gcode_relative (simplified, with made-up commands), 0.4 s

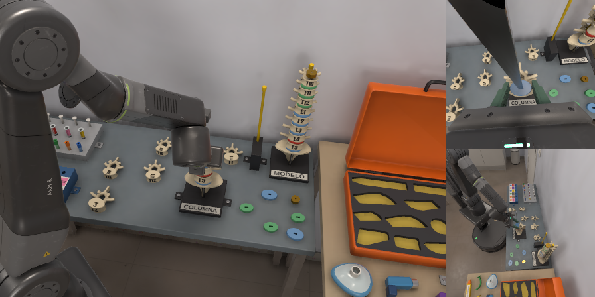R 517 66 176, 45 40 -80, 66 -75 0, 47. Base. Camera 110 -445 903, 47 50 -72, 75 -66 3

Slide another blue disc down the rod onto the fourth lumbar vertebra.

G91 G1 X-0.3 Y0.1 Z-3.4 A0.0 B0.0 C0.0 S59.0
